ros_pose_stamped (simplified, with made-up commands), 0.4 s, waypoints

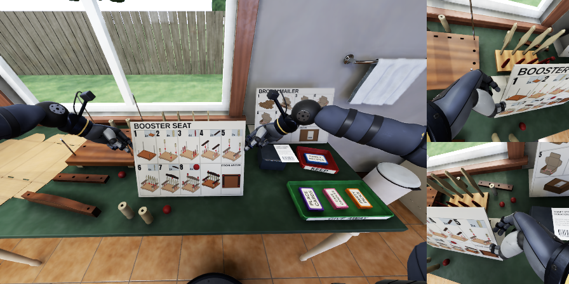R 521 -191 184, -20 73 -65, 85 -20 -49, 28, tips 15 25 124, 24 68 125, 6 68 125, -10 40 66, -21 39 59. L 573 249 184, -37 -66 -65, -87 1 49, 15, tips 15 -26 124, 15 -68 126, 6 -43 75, -10 -40 66, -22 -39 60. Base. Head -8 41. Camera 134 -11 561, 75 -10 -66, -14 -99 0
right_pose: {position: {x: 0.5208, y: -0.1915, z: 0.1845}, orientation: {x: -0.765, y: -0.490, z: -0.127, w: 0.399}}
right_gripper: {position: 0.0281}
right_thumb: {thumb_x: 0.0149, thumb_y: 0.0251, thumb_z: 0.1244}
right_index: {index_x: 0.0236, index_y: 0.0683, index_z: 0.1253}
right_middle: {middle_x: 0.0060, middle_y: 0.0681, middle_z: 0.1254}
right_ring: {ring_x: -0.0103, ring_y: 0.0401, ring_z: 0.0660}
right_little: {little_x: -0.0214, little_y: 0.0392, little_z: 0.0595}
left_pose: {position: {x: 0.5728, y: 0.2485, z: 0.1837}, orientation: {x: 0.698, y: -0.581, z: 0.074, w: 0.411}}
left_gripper: {position: 0.0151}
left_thumb: {thumb_x: 0.0148, thumb_y: -0.0256, thumb_z: 0.1241}
left_index: {index_x: 0.0152, index_y: -0.0680, index_z: 0.1256}
left_middle: {middle_x: 0.0062, middle_y: -0.0434, middle_z: 0.0747}
left_ring: {ring_x: -0.0099, ring_y: -0.0402, ring_z: 0.0664}
left_little: {little_x: -0.0216, little_y: -0.0389, little_z: 0.0601}
base: {forward: 0.0000, left: 0.0000, turn_left: 0.000}
head: {pan: -0.136, tilt: 0.715}

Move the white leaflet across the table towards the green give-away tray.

right_pose: {position: {x: 0.5137, y: -0.1685, z: 0.1647}, orientation: {x: -0.765, y: -0.490, z: -0.126, w: 0.399}}
right_gripper: {position: 0.0280}
right_thumb: {thumb_x: 0.0151, thumb_y: 0.0249, thumb_z: 0.1244}
right_index: {index_x: 0.0236, index_y: 0.0681, index_z: 0.1252}
right_middle: {middle_x: 0.0059, middle_y: 0.0683, middle_z: 0.1254}
right_ring: {ring_x: -0.0104, ring_y: 0.0402, ring_z: 0.0658}
right_little: {little_x: -0.0207, little_y: 0.0393, little_z: 0.0600}
left_pose: {position: {x: 0.5611, y: 0.2284, z: 0.1638}, orientation: {x: 0.698, y: -0.581, z: 0.074, w: 0.412}}
left_gripper: {position: 0.0155}
left_thumb: {thumb_x: 0.0146, thumb_y: -0.0254, thumb_z: 0.1242}
left_index: {index_x: 0.0150, index_y: -0.0684, index_z: 0.1257}
left_middle: {middle_x: 0.0061, middle_y: -0.0434, middle_z: 0.0748}
left_ring: {ring_x: -0.0100, ring_y: -0.0402, ring_z: 0.0664}
left_little: {little_x: -0.0209, little_y: -0.0389, little_z: 0.0596}
